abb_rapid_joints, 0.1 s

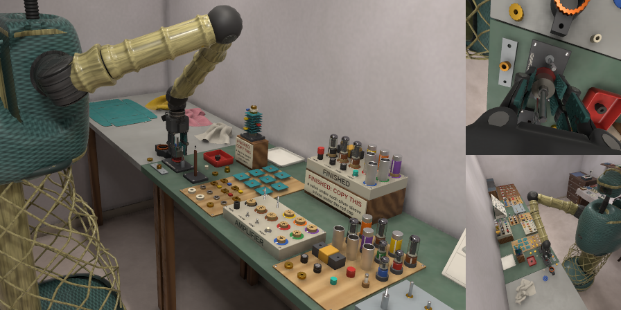R joints 114 27 43 127 88 49 3, 534 -70 68, -1 0 -100, 100 -1 -1, 35. Torso joints 697. Base. Camera -321 -1737 819, 52 77 -38, 83 -55 2
MoveAbsJ [114.3,26.6,42.6,127.3,87.8,48.8,2.6], vmax, fine, tool0;
g_MoveTo 35.2;
Set_torso [696.6];
Set_base [0.0,0.0,0.0];

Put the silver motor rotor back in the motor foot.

MoveAbsJ [114.0,26.3,42.4,127.2,87.2,48.6,3.1], vmax, fine, tool0;
g_MoveTo 25.3;
